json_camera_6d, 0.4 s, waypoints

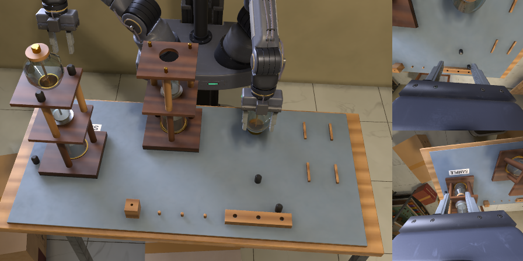R -406 -250 1391, -1 79 62, 100 6 -5, 38. L 182 -13 1334, -1 75 66, 100 6 -5, 67. Base. Camera 1280, 0 -60 -80
{"right": {"position": [-0.406, -0.250, 1.391], "rotation": [0.074, -0.615, 0.785, 0.997, 0.057, -0.050], "gripper": 0.038}, "left": {"position": [0.182, -0.013, 1.334], "rotation": [0.073, -0.657, 0.750, 0.997, 0.056, -0.049], "gripper": 0.067}, "base": [0.000, 0.000, 0.000]}

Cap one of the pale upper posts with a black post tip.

{"right": {"position": [-0.406, -0.250, 1.391], "rotation": [0.074, -0.616, 0.784, 0.997, 0.057, -0.050], "gripper": 0.038}, "left": {"position": [0.202, 0.103, 1.408], "rotation": [0.072, -0.612, 0.787, 0.997, 0.057, -0.047], "gripper": 0.067}, "base": [0.000, 0.000, 0.000]}
